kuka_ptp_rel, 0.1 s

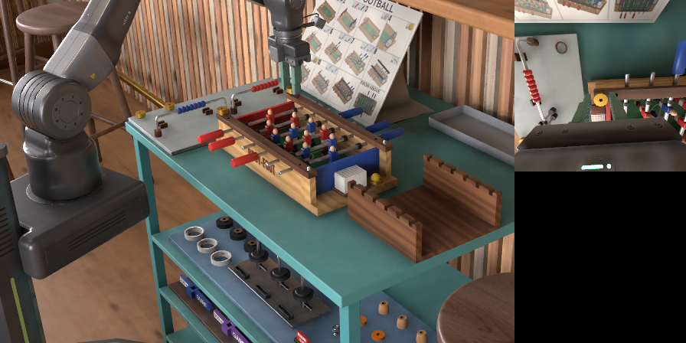R joints 5 54 65 0 61 12, 666 -119 112, 1 0 -100, -29 -96 0, 33. Torso joints 423. Base. Camera -849 -1341 897, 66 59 -46, 64 -77 -7

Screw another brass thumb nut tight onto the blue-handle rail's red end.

PTP_REL {A1 -0.06, A2 -0.05, A3 0.14, A4 -0.21, A5 -0.15, A6 -12.63}
